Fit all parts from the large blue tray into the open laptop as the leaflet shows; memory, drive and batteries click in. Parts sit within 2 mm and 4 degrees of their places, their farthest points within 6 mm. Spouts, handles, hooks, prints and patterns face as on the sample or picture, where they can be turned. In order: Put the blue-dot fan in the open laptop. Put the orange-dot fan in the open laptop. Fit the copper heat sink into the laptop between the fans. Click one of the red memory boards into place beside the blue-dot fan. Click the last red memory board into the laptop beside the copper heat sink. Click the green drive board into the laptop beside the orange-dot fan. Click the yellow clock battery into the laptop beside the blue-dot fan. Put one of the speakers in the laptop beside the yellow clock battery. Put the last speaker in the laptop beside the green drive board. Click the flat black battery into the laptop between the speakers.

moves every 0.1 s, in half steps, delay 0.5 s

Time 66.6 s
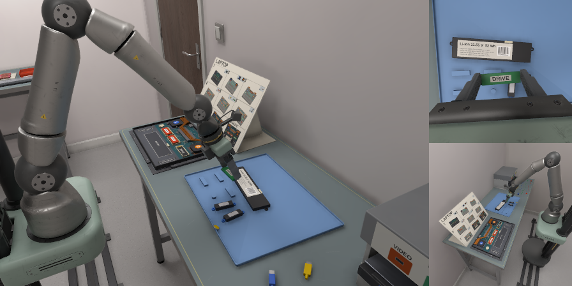C529 R502638455536593509543492410073e418520433

R434512601505498503500
R435516599e468514554
R435522599504500501500
R435528599
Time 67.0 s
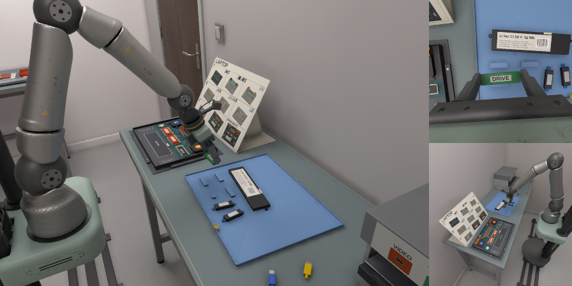C529 R488639478535593511542495410073e410520442

R442534589502500500500
R449542576
R467546552
R483542527
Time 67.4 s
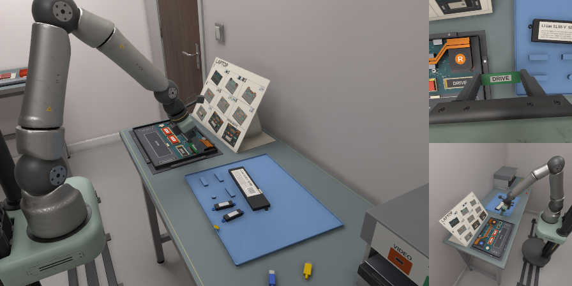C529 R475642498533593514543498410073e405522450

R494524509501498502500
hold
hold
R500500500
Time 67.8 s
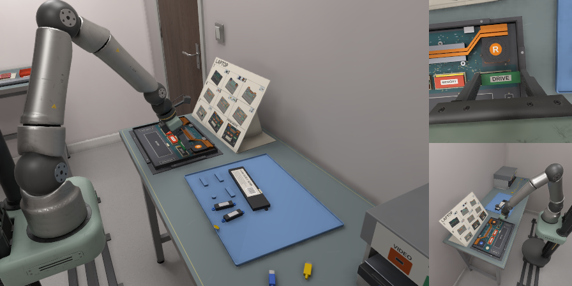C529 R463652517533593515543499410073e399530468

hold
R500504500
R500508500
R502512500
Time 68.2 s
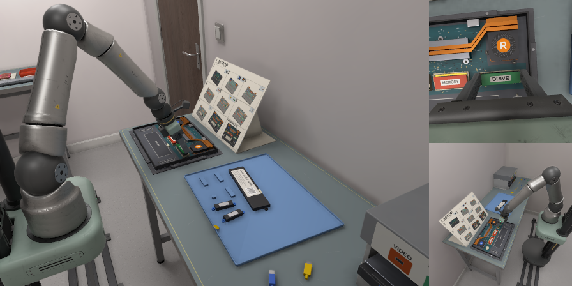C529 R462655519532593516544500410073e400531469

R500512500
R500508500
R500506500500500500500
hold
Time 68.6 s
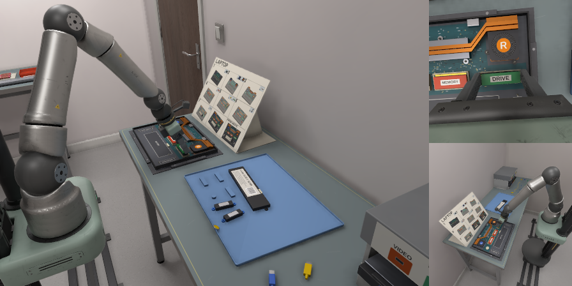C529 R462656519532593515544500410073e400532470

hold
R500514500
R502520500
R502526500
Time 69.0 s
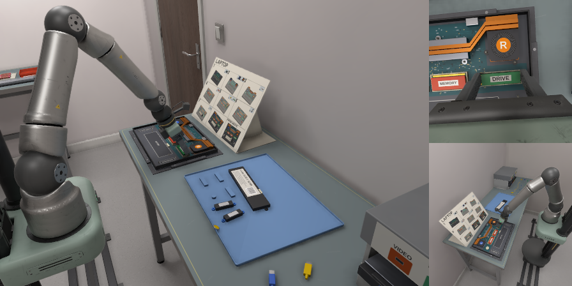C529 R462656519533593515543500410073e400532471

R504530501
R504532501
hold
hold
R502518500
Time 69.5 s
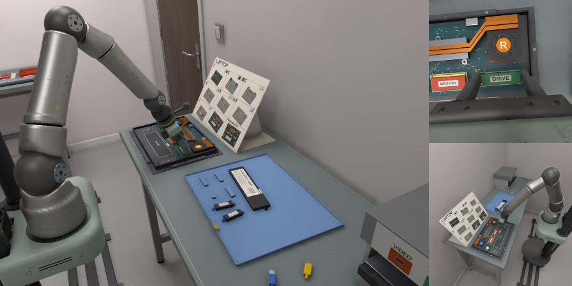C529 R462657519533593516543500410073e400532471

R502512500
R502504500
R500500500
R500498500
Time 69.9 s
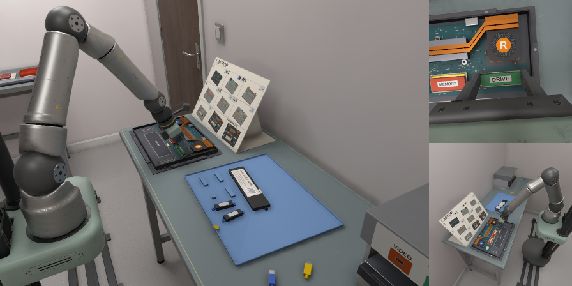C529 R462657519533593516543500410073e401533471

hold
hold
hold
hold
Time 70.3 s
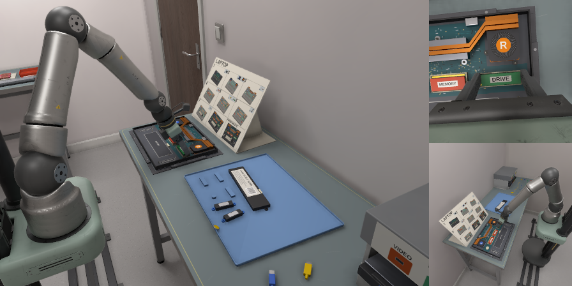C529 R462657519533593516543500410073e401533471

R500502500
hold
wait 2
R500500500500500500510
R500500500500500500508
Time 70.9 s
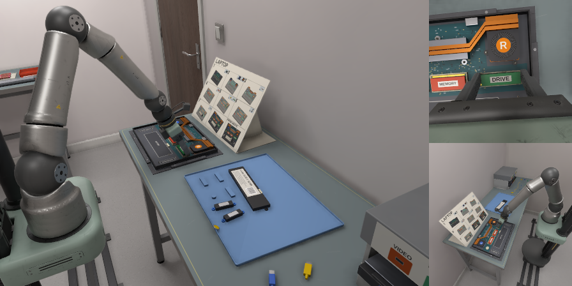C529 R462657519532593516543500410073e401532471

hold
hold
hold
hold
R500494500
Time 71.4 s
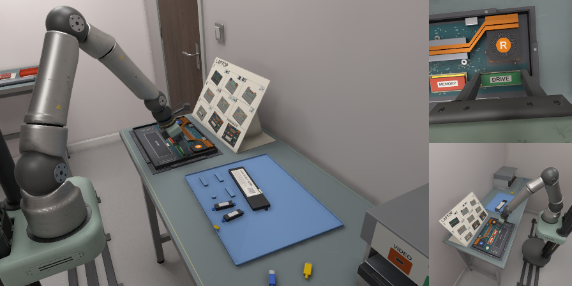C529 R462657519532593516543500410083e401532471

R500486500
R501486502
R501490504
R501494504
hold
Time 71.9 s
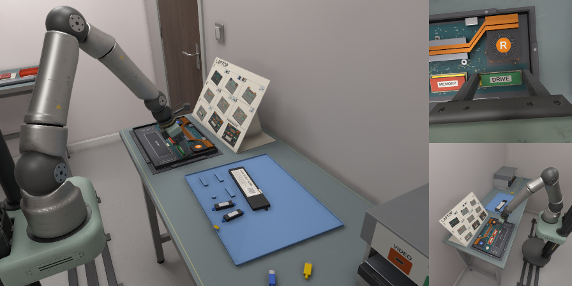C529 R462657519532593516543500410081e401532471

hold
R500500500500500500460
R500500500500500500460
R500500500500500500460
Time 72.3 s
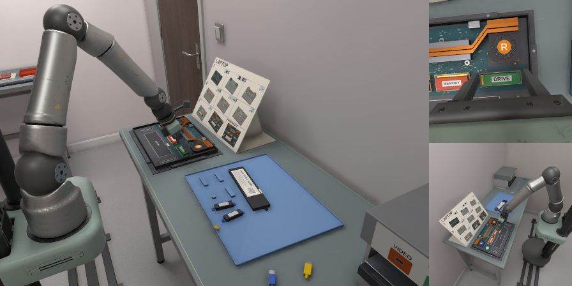C529 R462654519532593516543500410081e400531470

R500500500500500500460
hold
hold
hold
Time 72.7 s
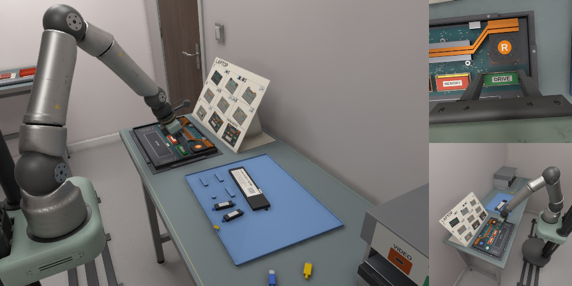C529 R462654520532593516543500410048e400531470

R500504500
R500508500
R500510500
R500508500
R500506500
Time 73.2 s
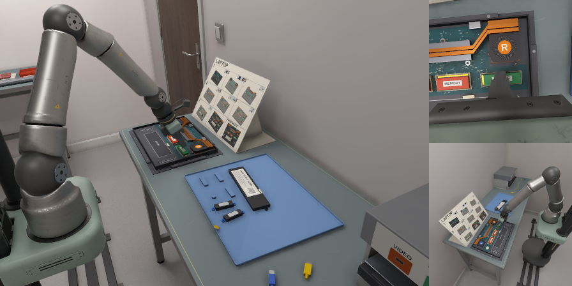C529 R462654520532593516543500410000e400531470

hold
hold
R502514500
R504522501
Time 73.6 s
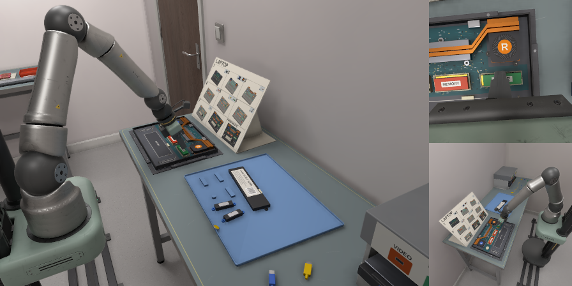C529 R462656520532593516543500410000e400532470

R505530503
R505536503
R505538503
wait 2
R505526503
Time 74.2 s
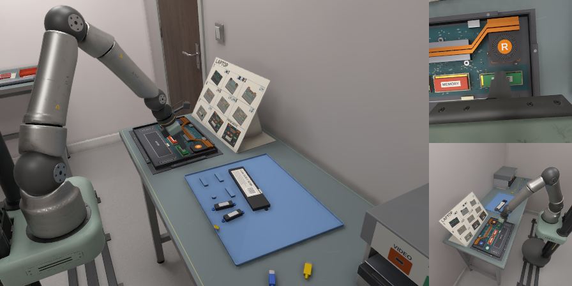C529 R462656520533593516543500410000e401532471

R504514501
R502504500
R502494500500500500540
R500492500500500500540
R500496500500500498540
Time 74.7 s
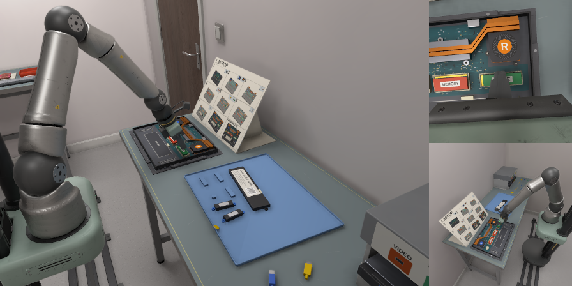C529 R462656519532593516543500410000e401532471

R500498500500500498540
R500500500500500500522
hold
hold
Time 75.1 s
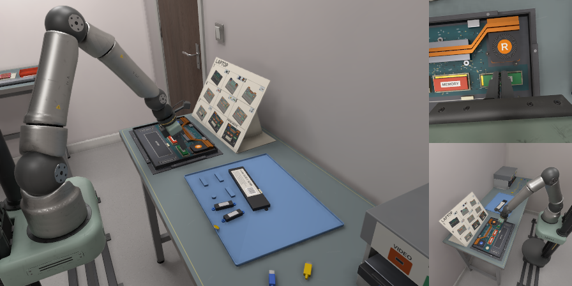C529 R463655520532593515543500410034e400532470

hold
R499506498
R497512495
R497510495
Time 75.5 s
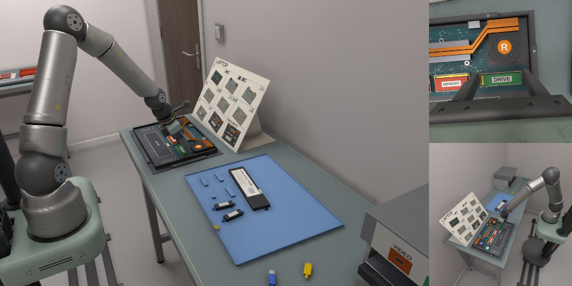C529 R463655519533593515543500410081e400532470

R499506498
hold
R500502500
R500502500500502500482
hold
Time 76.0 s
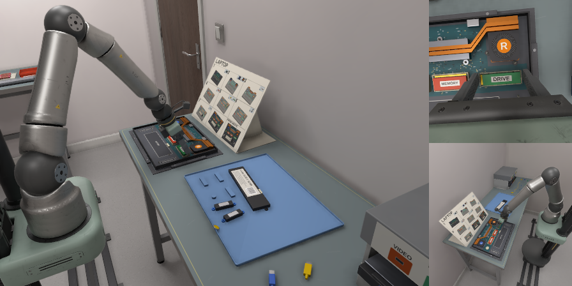C529 R462656519533593515543500410081e400532471

hold
hold
hold
hold
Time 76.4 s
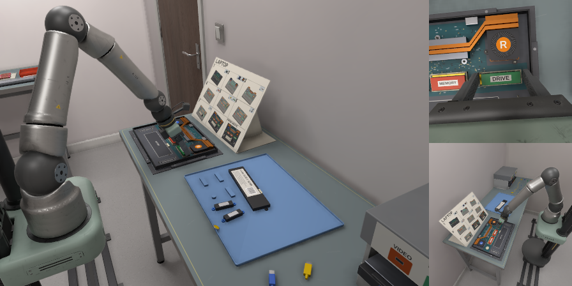C529 R462657519533593515543500410076e400532471

hold
R500498500
hold
hold
R500498500500500500510
R500500500500500500508
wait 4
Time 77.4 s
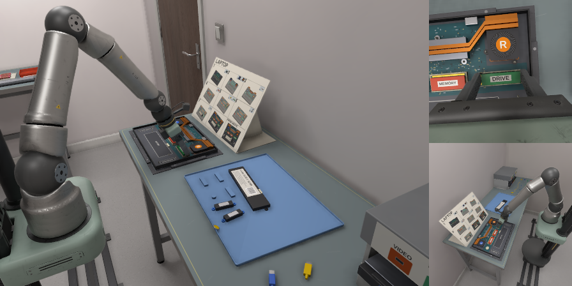C529 R462657519533593515543500410073e400532471

hold
R501482496
R505464489
R513454462501500504500
R523456431502500507460
R533464405504500509460
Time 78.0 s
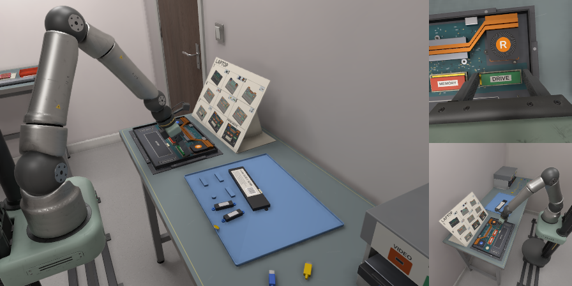C529 R462657519533593515543500410081e400532471

R534476393503498513463
R537484388502500509500
R538488386
R538492386499502498500
